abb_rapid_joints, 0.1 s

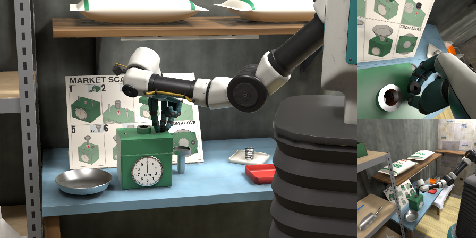R joints 39 11 55 -28 -100 97, 521 -424 165, 0 0 -100, -31 -95 0, 19, tips 15 29 124, 24 63 125, 6 64 125, -10 40 64, -21 39 58. Torso joints 433. Base. Camera 62 1148 620, 24 -94 -26, -97 -25 1
MoveAbsJ [38.7,10.9,55.2,-27.7,-100.2,96.9], vmax, fine, tool0;
g_MoveTo 19.4;
Set_thumb [15.1,29.2,123.7];
Set_index [23.7,63.1,124.8];
Set_middle [5.7,64.1,124.8];
Set_ring [-9.9,40.3,64.2];
Set_little [-21.3,39.3,58.3];
Set_torso [432.9];
Set_base [0.0,0.0,0.0];

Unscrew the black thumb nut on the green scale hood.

MoveAbsJ [37.1,10.9,57.8,-27.9,-99.2,93.6], vmax, fine, tool0;
g_MoveTo 3.7;
Set_thumb [17.1,46.7,118.3];
Set_index [22.3,53.3,121.9];
Set_middle [5.7,54.2,120.8];
Set_ring [-9.9,40.3,61.3];
Set_little [-20.6,40.3,55.9];
